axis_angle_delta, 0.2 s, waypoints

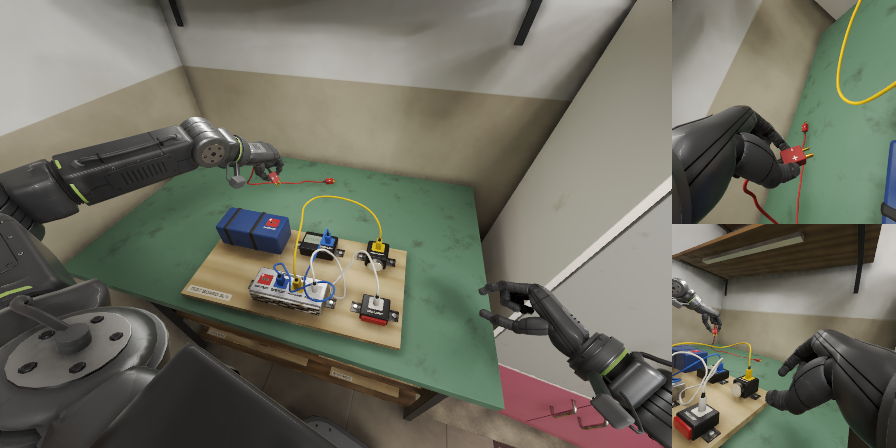R 411 -82 161, 6 79 -61, 77 35 54, 11, tips 13 22 105, 13 56 105, 6 36 62, -8 34 56, -18 33 50. L 518 441 169, 30 19 -93, -90 39 -21, 7, tips 12 -27 104, 13 -54 105, 5 -38 52, -8 -36 47, -18 -35 43. Base. Head 29 46. Camera 123 40 544, 61 33 -72, 48 -88 0

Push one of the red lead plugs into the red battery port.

right position: 0.0 0.0 0.0; gripper: 1.2; thumb: 0.0 0.0 0.0; index: 0.0 0.0 0.0; little: 0.0 0.0 0.0
left position: -2.2 -1.2 0.3; rotation: 0.55 -0.34 -0.76 12.4; gripper: 0.0; thumb: 0.2 -1.9 -0.7; index: 0.3 1.8 -0.7; middle: 0.0 0.0 0.0; ring: 0.0 0.0 0.0; little: 0.0 0.0 0.0
base: 0.0 0.0 0.0
